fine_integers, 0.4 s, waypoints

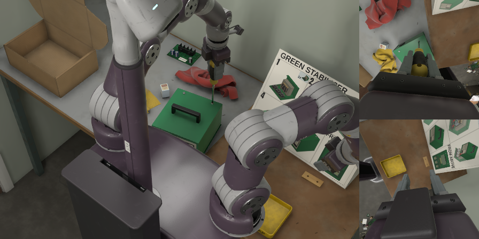R 428 -251 1099, 27 42 -87, 96 -19 21, 54. L 519 208 1090, 1 1 -100, -42 -91 -1, 33. Base. Camera -528 -502 2313, 50 41 -76, 63 -77 0
42799,-25072,109939,-21900,-19016,-7448,5411,51852,20810,109037,-30596,6771,-155,3314,0,0,0

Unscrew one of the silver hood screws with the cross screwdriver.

42804,-25050,109944,-21900,-19016,-7442,5411,51806,20734,109735,-30000,9226,-197,0,-1,-13,-1
